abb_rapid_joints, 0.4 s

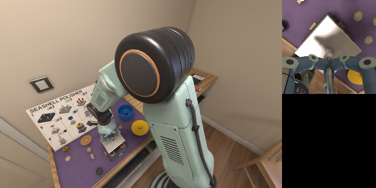R joints -13 14 122 -4 38 91, 384 80 997, 1 -2 -100, 26 -96 3, 2, tips 0 -9 132, 7 5 132, -8 4 133. Torso joints 308. Base. Camera 35 154 1571, 58 -50 -64, -65 -76 0
MoveAbsJ [-12.6,14.1,122.5,-4.4,37.7,90.8], vmax, fine, tool0;
g_MoveTo 1.9;
Set_thumb [0.0,-8.9,132.0];
Set_index [7.4,4.8,131.7];
Set_middle [-8.0,4.4,132.7];
Set_torso [307.6];
Set_base [0.0,0.0,0.0];

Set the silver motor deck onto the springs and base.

MoveAbsJ [-12.6,15.1,122.9,-4.6,36.3,91.0], vmax, fine, tool0;
g_MoveTo 0.0;
Set_thumb [0.0,3.0,122.0];
Set_index [-8.3,-4.3,117.0];
Set_middle [11.9,-4.7,113.7];
